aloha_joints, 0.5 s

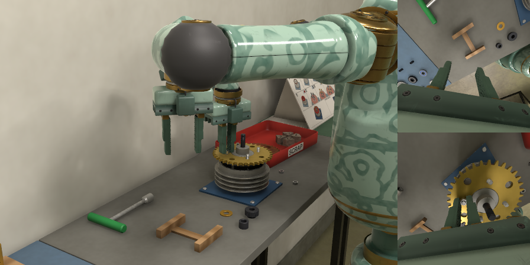R joints 83 6 -95 89 110 -100 141, 418 34 955, 0 0 -100, -45 -89 0, 12. L joints 105 71 -103 128 122 -103 44, 359 305 1052, 0 1 -100, -71 -70 0, 49. Torso joints 388. Base. Camera -196 1081 1402, 53 -79 -32, -83 -56 0
[1.834, 1.240, -1.804, 2.237, 2.138, -1.800, 0.763, 0.45, 1.456, 0.109, -1.666, 1.545, 1.912, -1.740, 2.457, 0.11, 0.388, 0.000, 0.000, 0.000]

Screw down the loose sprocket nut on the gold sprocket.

[1.834, 1.240, -1.804, 2.236, 2.138, -1.800, 0.763, 0.45, 1.457, 0.108, -1.664, 1.543, 1.914, -1.742, 2.449, 0.25, 0.388, 0.000, 0.000, 0.000]
